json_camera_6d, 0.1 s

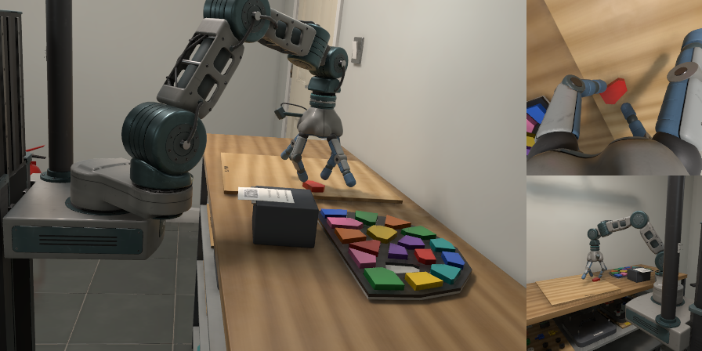R 122 -4 1241, -9 96 26, 83 -7 55, 42, tips 0 -31 158, 124 0 138, 0 31 158, -124 0 138. Base. Camera 359, 9 -96 -26
{"arm": {"position": [0.122, -0.004, 1.241], "rotation": [-0.544, -0.264, 0.797, 0.835, -0.073, 0.546], "gripper": 0.042, "thumb": [0.000, -0.031, 0.158], "index": [0.124, 0.000, 0.138], "middle": [0.000, 0.031, 0.158], "ring": [-0.124, 0.000, 0.138]}, "base": [0.000, 0.000, 0.000]}

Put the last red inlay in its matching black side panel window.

{"arm": {"position": [0.121, 0.004, 1.243], "rotation": [-0.544, -0.264, 0.797, 0.835, -0.073, 0.546], "gripper": 0.043, "thumb": [0.000, -0.031, 0.158], "index": [0.124, 0.000, 0.138], "middle": [0.000, 0.031, 0.158], "ring": [-0.124, 0.000, 0.138]}, "base": [0.000, 0.000, 0.000]}
